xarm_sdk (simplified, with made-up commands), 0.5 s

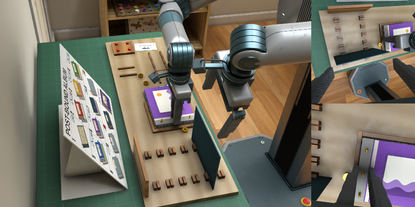R 584 88 55, 0 0 -100, -9 -100 0, 21. L 585 327 304, -3 -36 -93, -8 -93 36, 128. Base. Camera 959 926 924, -25 -71 -66, -95 31 3
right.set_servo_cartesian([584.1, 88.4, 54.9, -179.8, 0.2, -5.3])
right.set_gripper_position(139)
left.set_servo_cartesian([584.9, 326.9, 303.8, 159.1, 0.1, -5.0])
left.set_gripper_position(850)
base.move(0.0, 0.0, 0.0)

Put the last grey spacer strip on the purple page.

right.set_servo_cartesian([584.2, 88.5, 54.0, -179.5, 0.6, -5.3])
right.set_gripper_position(238)
left.set_servo_cartesian([585.2, 326.8, 303.6, 159.0, 0.1, -5.0])
